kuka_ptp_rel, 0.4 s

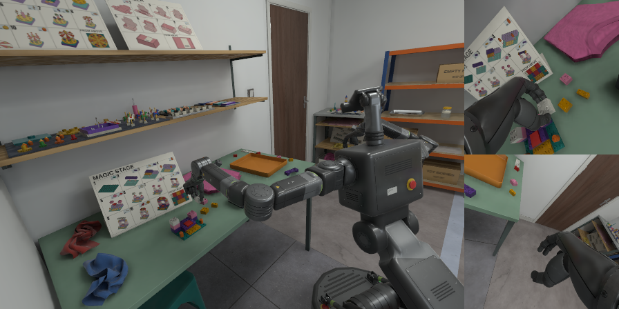R joints 65 69 -28 130 67 -95 47, 449 -300 133, 0 0 -100, 100 0 0, 44, tips 15 17 125, 24 76 125, 6 76 125, -10 40 66, -21 39 60. L joints 102 101 -79 81 88 -64 3, 403 692 106, 0 -2 -100, -93 -38 0, 26, tips 15 -24 125, 23 -65 125, 6 -64 126, -10 -42 56, -22 -42 51. Torso joints 156. Base. Camera -548 819 648, 89 -30 -34, -35 -93 -9

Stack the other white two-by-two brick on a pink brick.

R: GRIP(43.9)
L: PTP_REL {A1 -2.09, A2 -0.38, A3 -2.63, A4 -7.04, A5 2.69, A6 4.59, A7 -4.06}
L: GRIP(11.3)
